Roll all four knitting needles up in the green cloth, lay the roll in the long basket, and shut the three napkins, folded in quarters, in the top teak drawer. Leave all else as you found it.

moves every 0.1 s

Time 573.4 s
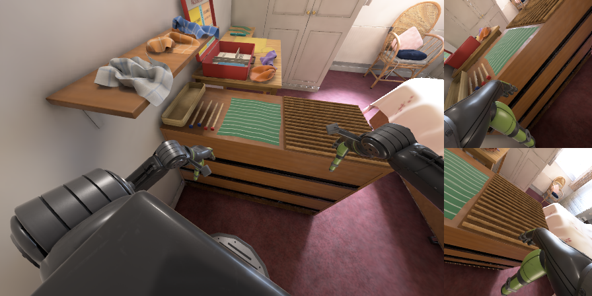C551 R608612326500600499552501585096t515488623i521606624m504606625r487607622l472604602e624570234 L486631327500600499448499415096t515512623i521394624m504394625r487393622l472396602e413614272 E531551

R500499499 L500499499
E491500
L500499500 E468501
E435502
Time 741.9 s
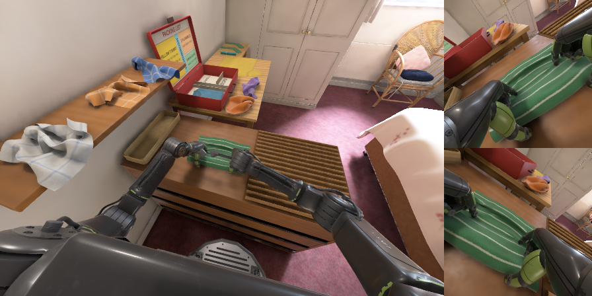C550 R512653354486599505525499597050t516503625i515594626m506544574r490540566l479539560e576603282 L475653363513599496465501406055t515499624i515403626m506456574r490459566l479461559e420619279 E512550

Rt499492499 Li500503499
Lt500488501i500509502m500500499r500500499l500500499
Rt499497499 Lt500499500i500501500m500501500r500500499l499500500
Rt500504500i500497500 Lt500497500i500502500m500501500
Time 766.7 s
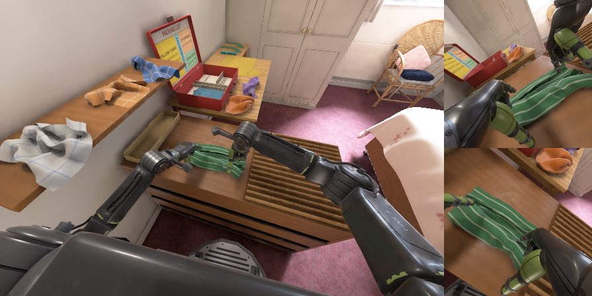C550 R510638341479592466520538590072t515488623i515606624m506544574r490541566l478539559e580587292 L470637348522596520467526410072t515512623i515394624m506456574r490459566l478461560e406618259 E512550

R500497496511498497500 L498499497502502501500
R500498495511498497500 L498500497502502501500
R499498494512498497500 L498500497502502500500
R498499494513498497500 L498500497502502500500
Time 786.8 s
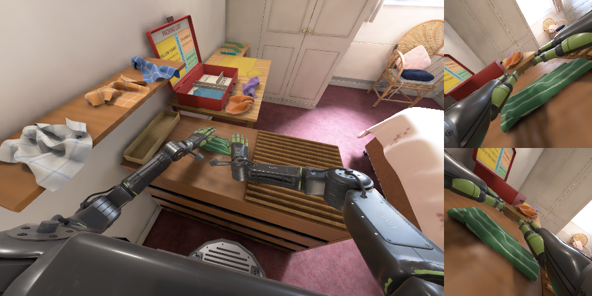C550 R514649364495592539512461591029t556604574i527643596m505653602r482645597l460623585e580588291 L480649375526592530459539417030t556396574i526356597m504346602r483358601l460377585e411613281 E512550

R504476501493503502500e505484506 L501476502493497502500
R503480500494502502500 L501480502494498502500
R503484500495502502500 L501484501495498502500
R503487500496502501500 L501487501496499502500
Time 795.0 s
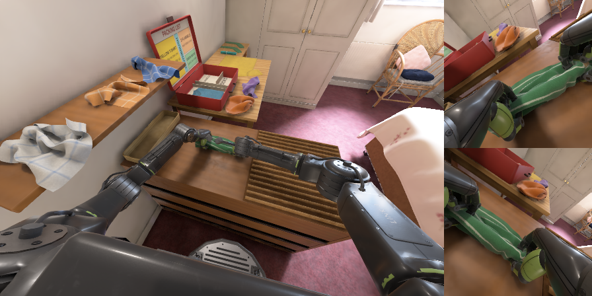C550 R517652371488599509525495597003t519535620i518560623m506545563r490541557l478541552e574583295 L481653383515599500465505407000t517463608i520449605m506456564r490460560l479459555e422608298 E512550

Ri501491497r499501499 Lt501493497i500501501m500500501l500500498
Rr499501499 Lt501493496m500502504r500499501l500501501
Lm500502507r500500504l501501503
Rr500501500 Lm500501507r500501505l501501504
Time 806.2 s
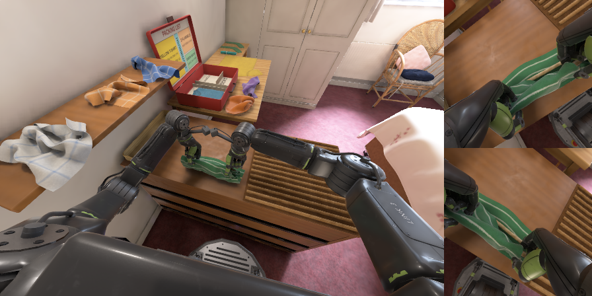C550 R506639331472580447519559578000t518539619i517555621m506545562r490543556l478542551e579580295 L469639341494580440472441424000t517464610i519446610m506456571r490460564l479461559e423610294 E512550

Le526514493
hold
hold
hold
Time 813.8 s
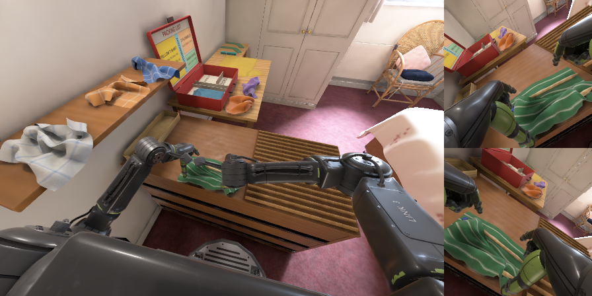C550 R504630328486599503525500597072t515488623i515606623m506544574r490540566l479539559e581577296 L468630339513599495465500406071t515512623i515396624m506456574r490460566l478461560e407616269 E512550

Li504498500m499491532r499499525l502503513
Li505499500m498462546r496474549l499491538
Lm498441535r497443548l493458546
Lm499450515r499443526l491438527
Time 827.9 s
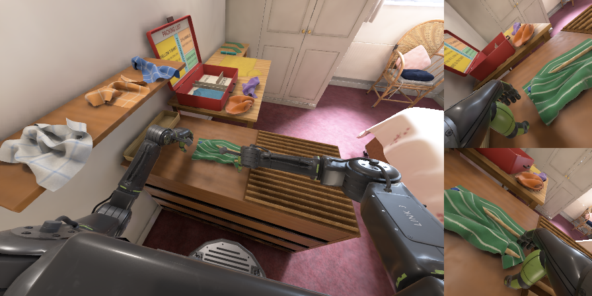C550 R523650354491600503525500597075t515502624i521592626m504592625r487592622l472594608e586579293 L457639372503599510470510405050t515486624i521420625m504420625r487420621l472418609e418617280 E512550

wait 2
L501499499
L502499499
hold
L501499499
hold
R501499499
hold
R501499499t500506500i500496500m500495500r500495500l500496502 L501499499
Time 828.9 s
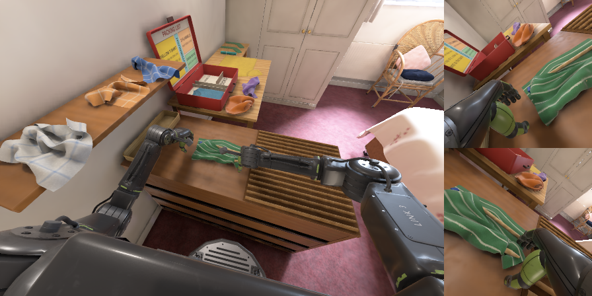C550 R523650354491600503525500597075t515502624i521592626m504592625r487592622l472594608e586579293 L457639372503600510470510405050t515486624i521420625m504420625r487420621l472418609e418617280 E512550

hold
Rt500506500i500496500m500495500r500495500
Rt500505500i500496500m500495500r500495500l500494500
Rt500505500i500496500m500495500r500495500
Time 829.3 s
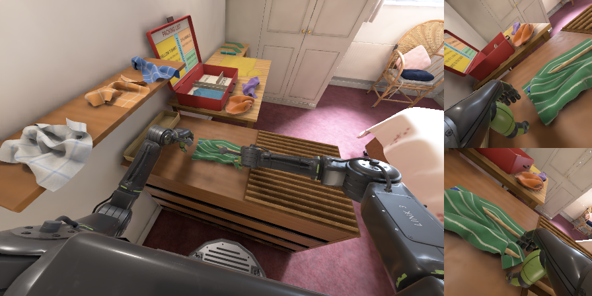C550 R523650354491600503525500597062t515509624i521587626m504585625r488586622l472588609e586579293 L458639372503600509470510405050t515486624i521420625m504420625r487420621l472418609e418618280 E512550

Rt500505500i500496500m500495500r500495500l500495500
Rt500504500i500495500m500495500r500495500l500495500
Rt500504500i500495500m500495500r500495500l500494500
Rt500504500i500495500m500495500r500495500l500495500
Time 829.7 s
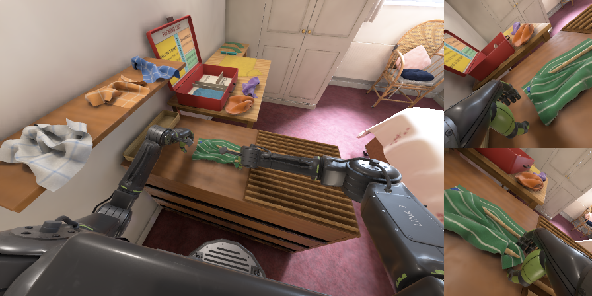C550 R523650354491600503525500597049t515515624i521580626m504578625r488578622l472579609e586579293 L458639372503600510470510405050t515486624i521420625m504420625r487420621l472418609e418618280 E512550

Rt500504500i500495500m500495500r500495500l500495500
Rt500504500i500495500m500495500r500495500l500494500
Rt500504500i500495500m500495500r500495500l500495500
Rt500504500i500494500m500495500r500495500l500495500
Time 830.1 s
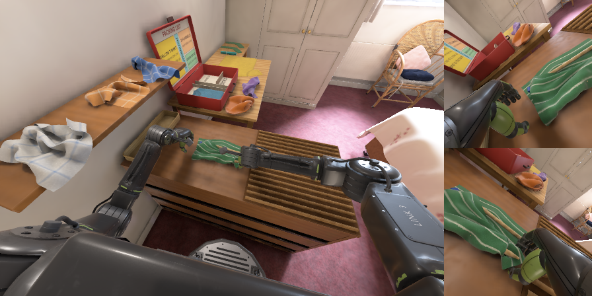C550 R523650354491600503525500597038t515520624i521574626m504571625r488572622l472572609e586579293 L458639372503600510470510405050t515486624i521420625m504420625r487420621l472418609e418618280 E512550

Rt500504500i500494500m500495500r500495500l500495500
Rt500504500i500494500m500495500r500495500l500495500
Rt500504500i500494500m500495500r500495500l500495500
Rt500504500i500494500m500495500r500495500l501495500
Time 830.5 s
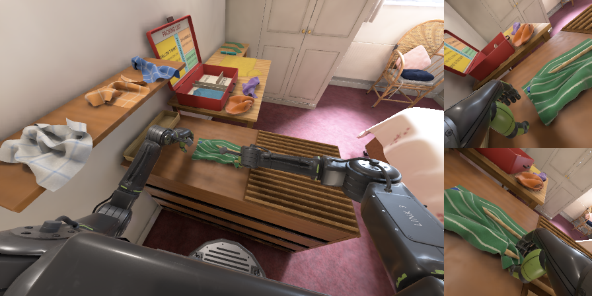C550 R523650354491600503525500597026t515525624i521566626m504565626r488565622l472566609e586579293 L458639372503600510470510405050t515486624i521420625m504420625r487420621l472418609e418618280 E512550

Rt500504500i500494500m500494500r500495500l501495500
Rt500504500i500494500m500494500r500495500l500495500
Rt500505500i500494500m500494500r500495500l500495500
Rt500505500i500493500m500494500r500495500l500495500
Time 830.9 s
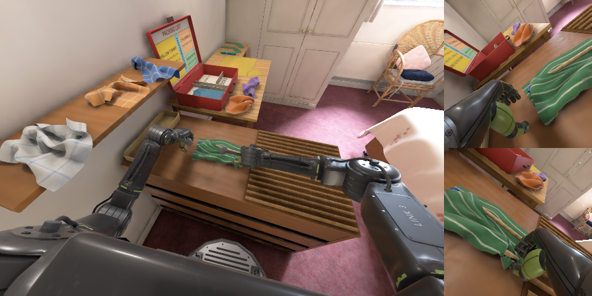C550 R523650354491600503525500597013t516530624i521559626m504557626r488559622l472559609e586579293 L458639372503600510470510405050t515486624i521420625m504420625r487420621l472418609e418618280 E512550

Rt499505500i500493500m500494500r500495500l500495500
Rt499505500i500493499m500494499r500495500l500495500
Rt500505500i500492499m500494500r500495500l500495500
Rt500506500i500493499m500495500r500495500l500495500
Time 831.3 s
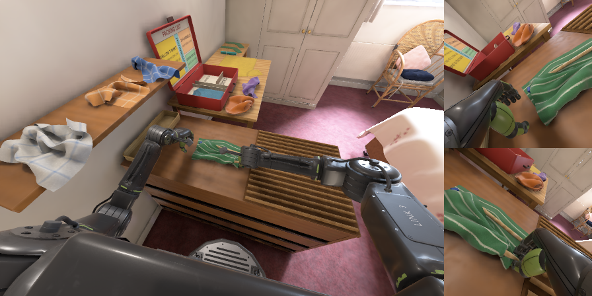C550 R523650354491600503525500597001t515535625i521551626m504550626r488553622l472553609e586579293 L458639372503600510470510405050t515486624i521420625m504420625r487420621l472418609e418618280 E512550

Rt500506500m500495500r500495500l500495500
Rt500507499r500495500
Rt500505498i500498499
Rt501510497i500495498m500496498
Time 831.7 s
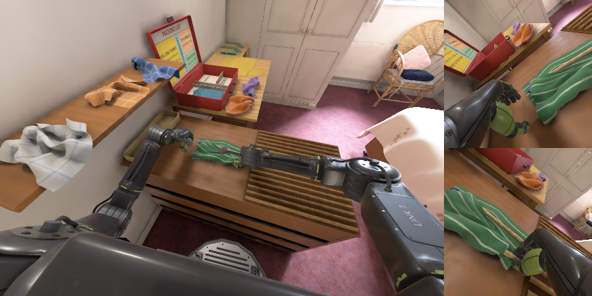C550 R523650354491600503525500597000t515535625i521549625m504548627r487547622l472549609e586579293 L458639372503600510470510405050t515486624i521420625m504420625r487420621l472418609e418618280 E512550

Rt501514496i499493498
hold
Rt501511497i499495498
Ri500494498
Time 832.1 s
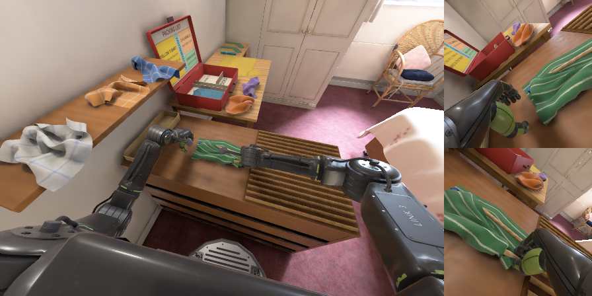C550 R523650354491600503525500597000t515536625i521551626m504548626r488547622l472549609e586579293 L458639372503600510470510405050t515486624i521420625m504420625r487420621l472418609e418618280 E512550

hold
hold
Rt500510497
hold
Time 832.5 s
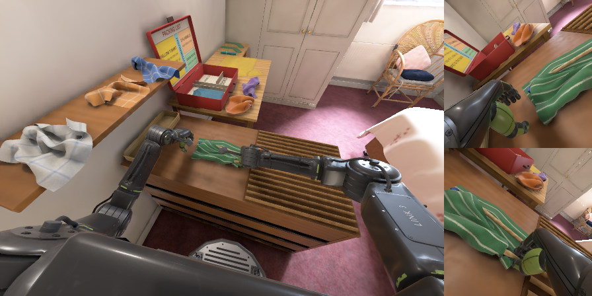C550 R523650354491600503525500597000t515536625i522550626m504548626r488547622l472549609e586579293 L458639372503600510470510405050t515486624i521420625m504420625r487420621l472418609e418618280 E512550

Rt500511497i499493498
hold
hold
R497498500
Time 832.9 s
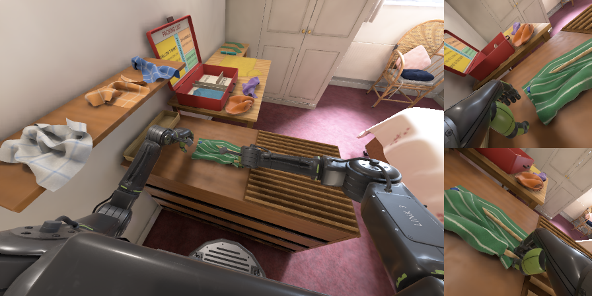C550 R523650354491600503525500597000t515537625i522551626m504548626r488547622l472549609e586579293 L458639372503600510470510405050t515486624i521420625m504420625r487420621l472418609e418618280 E512550

R494498502
R491498502m501497498
R490499502
R488498503
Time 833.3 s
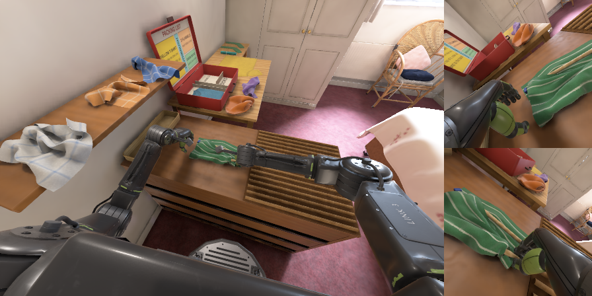C550 R518650355491600502525500597000t515537625i522551626m504548626r488547622l472549609e583579294 L458639372503600510470510405050t515486624i521420625m504420625r487420621l472418609e418618280 E512550

R488498503500500500500t500511496
R487498503i499492497m500496498e486498506
R488498503
R489497503t500512497
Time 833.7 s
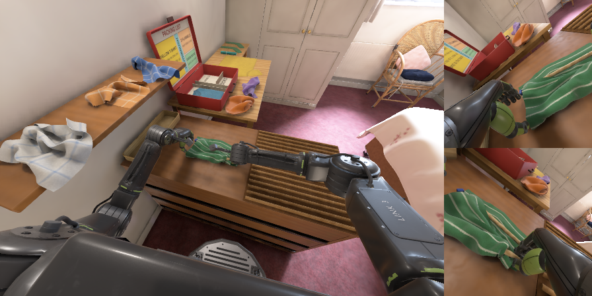C550 R513649357491600502525500597000t515537625i522551626m504548626r488547622l472549609e577579296 L458639372503600510470510405050t515486624i521420625m504420625r487420621l472418609e418618280 E512550

R491498503
R493499502
R495499501
R497498500
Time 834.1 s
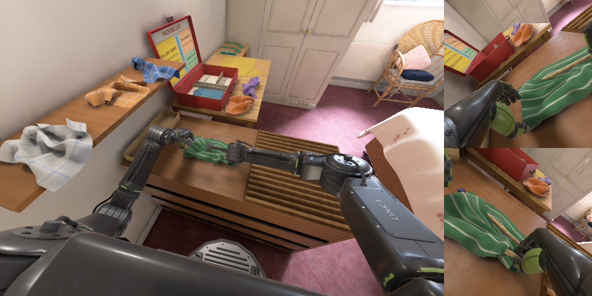C550 R510649358491600502525500597000t515538625i522551626m504548626r488547622l472549609e574580297 L458639372503600510470510405050t515486624i521420625m504420625r487420621l472418609e418618280 E512550

hold
hold
R501499499
hold
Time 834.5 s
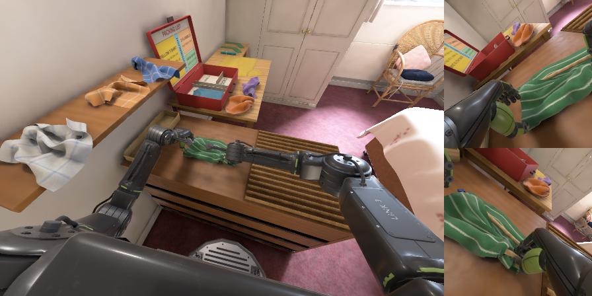C550 R510649358491600502525500597000t515538625i522551626m504548626r488547622l472549609e574580297 L458639372503600510470510405050t515486624i521420625m504420625r487420621l472418609e418618280 E512550

hold
hold
L500499504500502500500l500501500
L500500509500505500500t500499500r500501500
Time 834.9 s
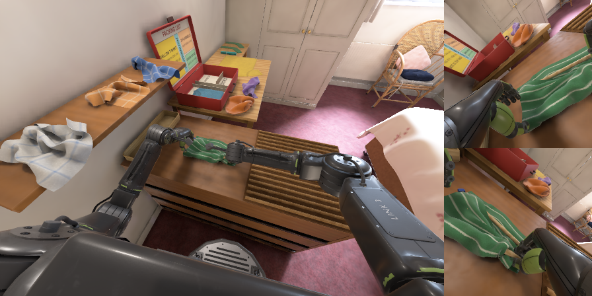C550 R510649358491600502525500597000t515538625i522551626m504548626r488547622l472549609e574580297 L458639374503600509468510406050t515486624i521420625m504420625r487420621l472418609e418617281 E512550

L501500513499507501500t500495500i500503500m500502500
L501499515498508501500t500499500i501500500m499500500r500501500l500501500
L500499516499509501500t500494500i500503500m500502500
L500500516499509501500t500499500i500501500m500501500r500501500l500501500
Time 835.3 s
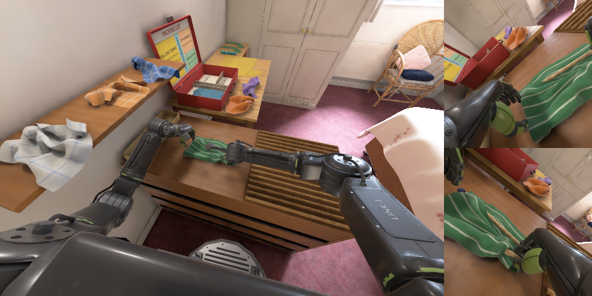C550 R510649358491600502525500597000t515538625i522551626m504548626r488547622l472549609e574580297 L458640380503600506456507411044t515481624i521422625m504422625r487421621l472419609e418613288 E512550

L501501517499508500500t500501500
L501501517499507500500m500501500r500501500l500501500
L502501515499506501500i500501500
L503501514500504501500t500499500r500501500l500501500
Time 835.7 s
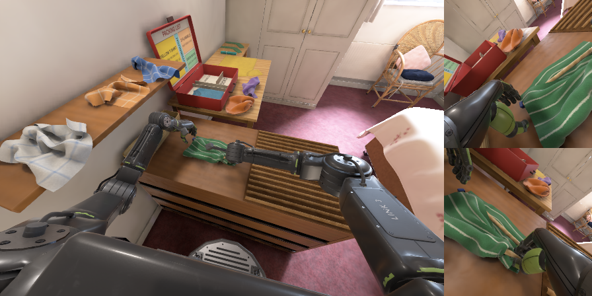C550 R510649358491600502525500597000t515538625i522551626m504548626r488547622l472549609e574580297 L458641387503600504448505415045t515483624i521423625m504423625r487422621l472420609e420609295 E512550

L503503513t500499500m500501500
L503505511r500501500l500501500
L503506510i500501500m500501500r500501500
L503507510t500499500r500501500l500501500
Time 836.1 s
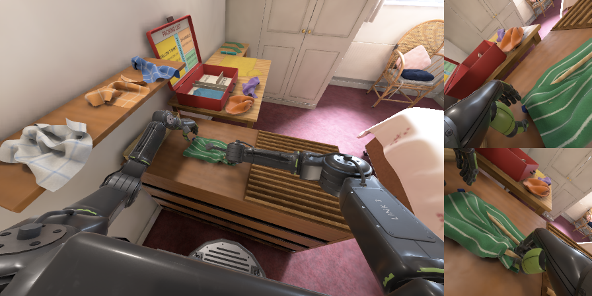C550 R510649358491600502525500597000t515538625i522551626m504548626r488547622l472549609e574580297 L459644393502600504446505416043t515482624i521424625m504424625r487423621l472421609e424607300 E512550

L503508508t500495500i500503500m500502500r500501500
L502508505t500499500i500501500m500501500
L501508501t500501500
L501508500i500499500
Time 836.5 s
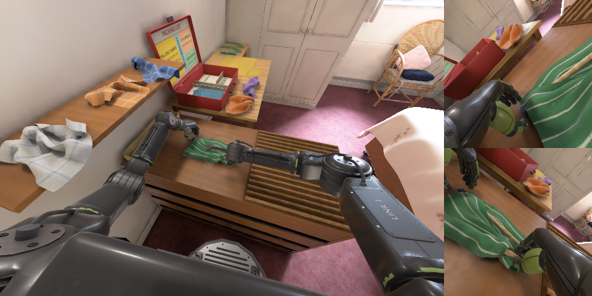C550 R510649358491600502525500597000t515538625i522551626m504548626r488547622l472549609e574580297 L460648395502600504446505416041t515481624i521425625m504425625r487424621l472422609e426606301 E512550

L501508499
L501507499
L500506499
L500504499
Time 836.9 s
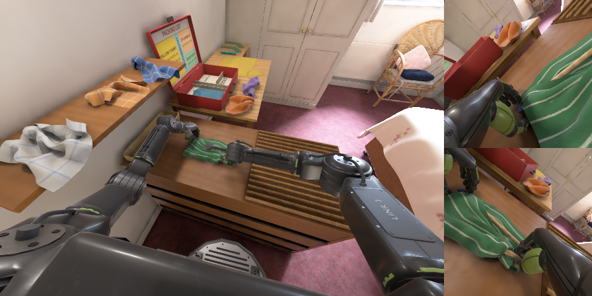C550 R510649358491600502525500597000t515538625i522551626m504548626r488547622l472549609e574580297 L459652395502600504446505416042t515482624i521425625m504425625r487424621l472422609e427606301 E512550

hold
L501499499
hold
hold
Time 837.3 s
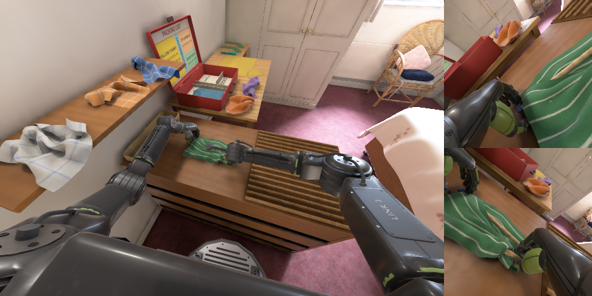C550 R510649358491600502525500597000t515538625i522551626m504548626r488547622l472549609e574580297 L460652395502600504446505416042t515482624i521425625m504425625r487424621l472422609e427607301 E512550

hold
hold
hold
hold
L500498498
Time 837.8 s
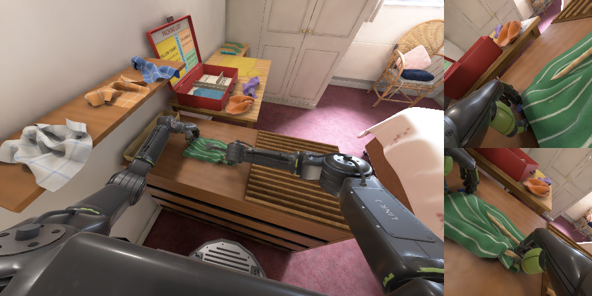C550 R510649358491600502525500597000t515538625i522551626m504548626r488547622l472549609e574580297 L460652395502600504446505416042t515482624i521425625m504425625r487424621l472422609e427607301 E512550

hold
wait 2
Lt500495500i500505500m500505500r500505500l500505500
hold
Lt500495500i500505500m500505500r500505500l500505500
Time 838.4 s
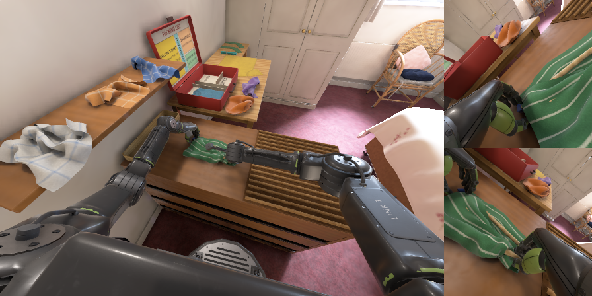C550 R510649358491600502525500597000t515538625i522551626m504548626r488547622l472549609e574580297 L459652395502600504446505416034t515478624i521429625m504429625r487428621l472426609e427607301 E512550

Lt500496500i500505500m500505500r500505500l500505500
Lt500496500i500505500m500505500r500505500l500505500
Lt500496500i500505500m500505500r500505500l500505500
Lt500496500i500505500m500505500r500505500l500505500
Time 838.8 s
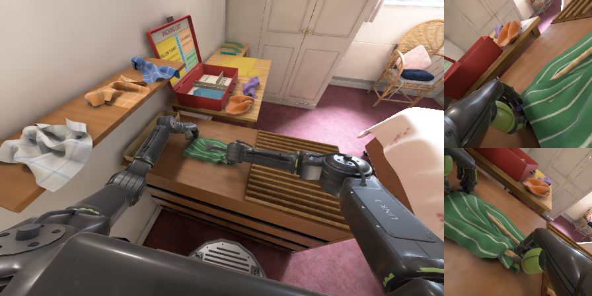C550 R510649358491600502525500597000t515538625i522551626m504548626r488547622l472549609e574580297 L459652395502600504446505416025t515474624i521434625m504434625r487433621l472431609e427607301 E512550

Lt500496500i500505500m500505500r500505500l501505500
Lt500495500i500505500m500505500r500505500l501506500
Lt500495500i500505500m500505500r500505500l500505500
Lt499500500i500502500m500505500r500505500l500505500
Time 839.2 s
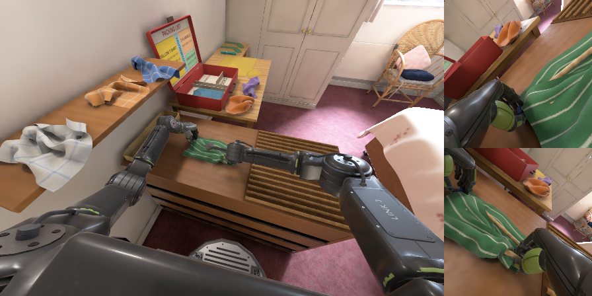C550 R510649358491600502525500597000t515538625i522551626m504548626r488547622l472549609e574580297 L459652395502600504446505416014t515470625i521440626m504441626r487440622l473439609e427607301 E512550

Lt500497499i500503499m500501499r500507500l500506500
Lt500491498i500506499m500502499r500506500l500506500
Lt501487497i500507498m500502499
Lt501486496i499508497m500503499
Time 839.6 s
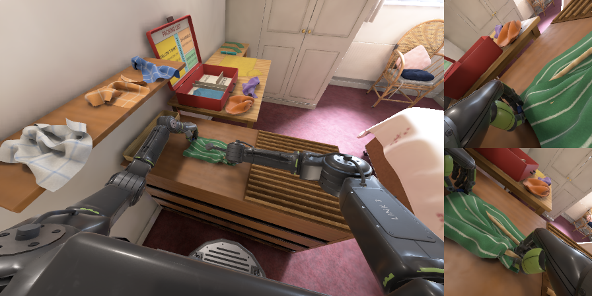C550 R510649358491600502525500597000t515538625i522551626m504548626r488547622l472549609e574580297 L459652395502600504446505416011t515468624i521440626m504444625r487447622l472446609e427607301 E512550

Li499509497m500503499r500501500
Li499510497
hold
hold
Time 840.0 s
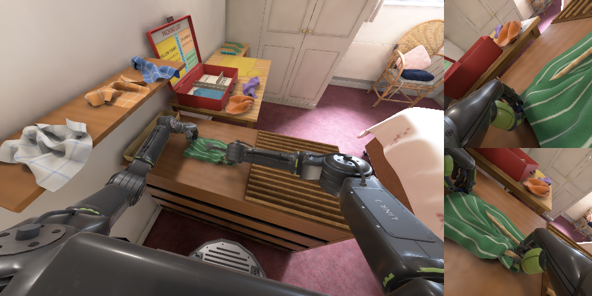C550 R510649358491600502525500597000t515538625i522551626m504548626r488547622l472549609e574580297 L459652395502600504446505416009t515466624i521439626m504446624r487448622l472446609e427607301 E512550

hold
hold
hold
R501499499500500501500 L501496498501500500500
R501499499500499502500 L501492497502499500500
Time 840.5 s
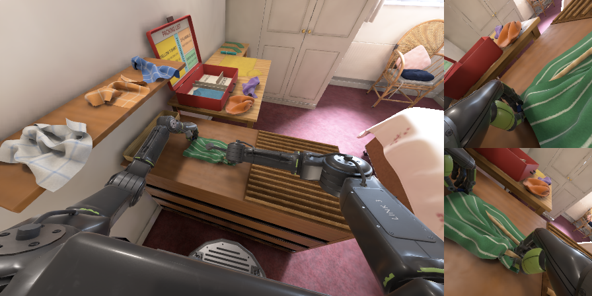C550 R510649358490600502525500597000t515538625i522551626m504548626r488547622l472549609e574580297 L460652395502600505447506416009t515466624i521438626m504446624r487448622l472446609e427607300 E512550

R502498498501499504500 L501490496503499501500
R502498498501499504500 L501488495503499502500
R502499499501499504500 L501488495504499502500
R502499499501499505500 L500488495504498501500
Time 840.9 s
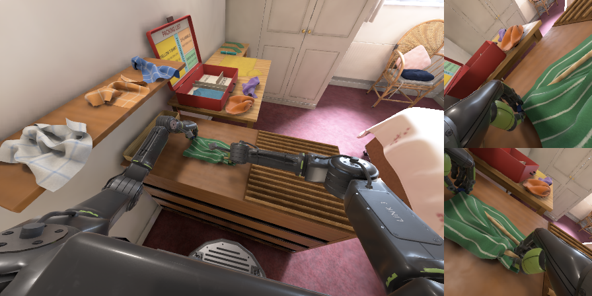C550 R510649358484599503523500597000t515538625i522551626m504548626r488547622l472549609e577580296 L460647394500599511448509415009t514466624i521438626m504446624r487448622l472446609e424609298 E512550

R502498498501499505500 L500487495504498501500
R502498498502499505500 L501487494504498501500
R503499498502499504500 L501487493504498501500
R503499498501499504500 L500489492503498501500
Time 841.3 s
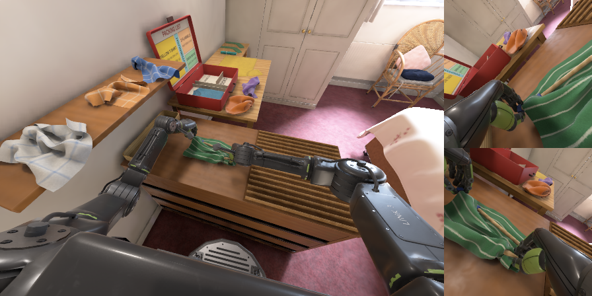C550 R511649358478597505522500598000t515538625i522551626m504548626r488547622l472549609e581582294 L460642391498599516451513414008t514466624i521438627m504446624r487448622l472446609e422611294 E512550

R503498499501499504500 L500489492503497501500
R502498499501499504500 L500490490503497501500
R502499499500498504500 L499489487503496501500
R502499498500498504500 L498489484503495501500
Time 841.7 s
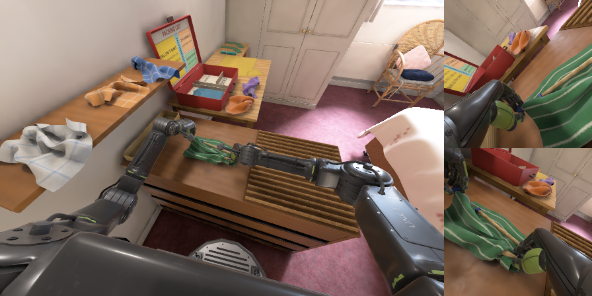C550 R511649358472596505520501598000t515538625i522551626m504548626r488547622l472549609e584582292 L459638387496598521456517412008t514466624i521438627m504446624r487448622l472446609e421613290 E512550

R503498498501498504500e507498498 L497489483504495501500
R503498498501498504500 L497489481504494501500
R503498499501498503500t500510497 L497490479503494501500
R502499499501498503500t500507498i498494498m500497499 L498491479502494500500
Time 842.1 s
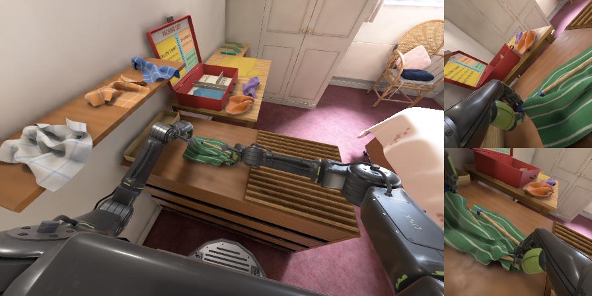C550 R512648358467594506517500599000t515538625i522551626m504548626r488547622l472549609e587582291 L457634379493596526463521409008t514466624i521438627m504446624r487448622l472446609e418616283 E512550

R503499499501498503500 L497492479502493500500
R503499498500498503500 L497493479502493501500
R502499498500498502500 L497495480501494501500
R502499499501498502500 L498497480501495500500
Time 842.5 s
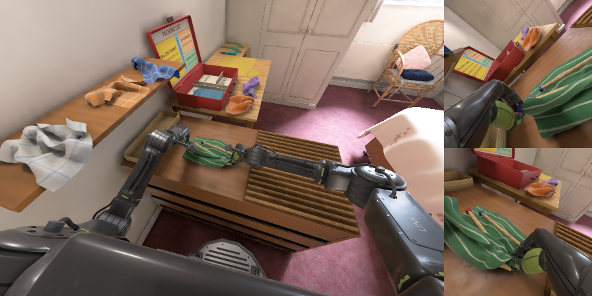C550 R512648357464593505514500599000t515537625i521551626m503547626r488547622l472549609e589582290 L455631372490596527472524407008t514466624i521438627m504446624r487448622l472446609e418620276 E512550

R502499499501498502500 L499498481500495500500
R502499499500498501500 L499500481500495500500
R502499499500498501500 L499501481500495499500
Rm501498498 L500502481499495499500
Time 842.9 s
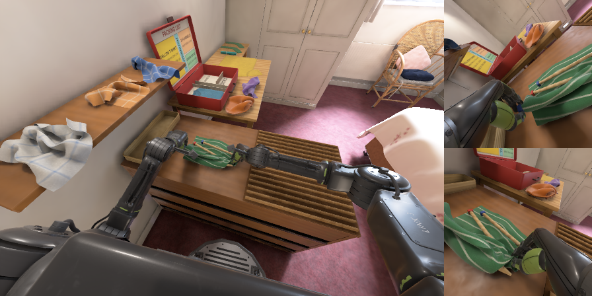C550 R513648357461592504511500599000t515537625i521551626m503547626r488547622l472549609e590582289 L455632363489596527480524405008t515466624i521438627m504447624r487448622l472446609e419622269 E512550

R501499498500499501500t501508497 L500502481499495499500
R501499497500498501500i500493497 L501502481499495499500
R501499497500498501500i500493498 L501503481499495499500
R501498498500499501500t500509498 L501504481498495499500
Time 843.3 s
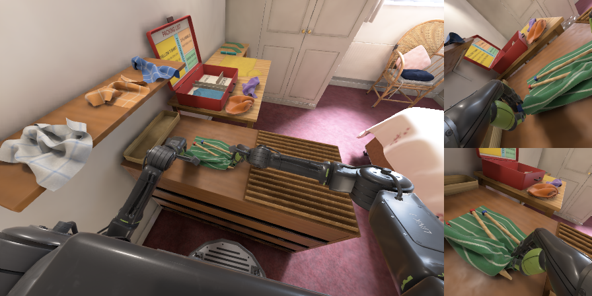C550 R513648357460592503509500600000t515537625i522550626m504548626r488547622l472549609e591582289 L455633355489596525488523403008t516466624i521438627m504447624r487448622l472446609e421625262 E512550

R501499498500499501500 L502504481498495498500
R501499498m500497499 L502504482499495498500
R501499498500498500500t500509497 L502504482498496499500
R501499498 L502504482498496498500
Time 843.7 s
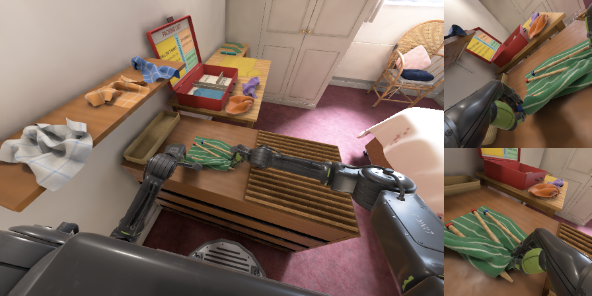C550 R513648356460591502506500600000t515537625i522551626m504547626r488547622l472549609e592581289 L455635347490597521496521402009t517466624i521438627m504447624r487448622l472446609e423626255 E512550

R502499498500499500500t500510497 L503505483498496498500
R501499497500499501500 L504506482498495498500
R501499497 L505507482498495498500
R501500497500498500500i499493497 L506507482497496497500
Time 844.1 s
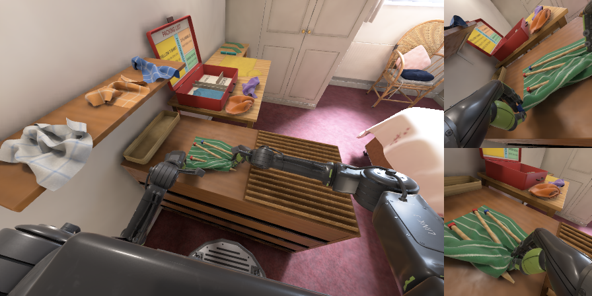C550 R514648355459591502505501600000t515537625i522551626m504547626r488547622l472549609e593581288 L457639339492598518504518402009t517466624i521438627m504447624r487448622l472446609e426628248 E512550

R502500497 L505508483497496497500
R502499498501499500500 L505507485497496498500
R501499498 L504506487498497498500e501500491
R501499498500499500500t501511496i498492497 L503504490499498498500e496499494
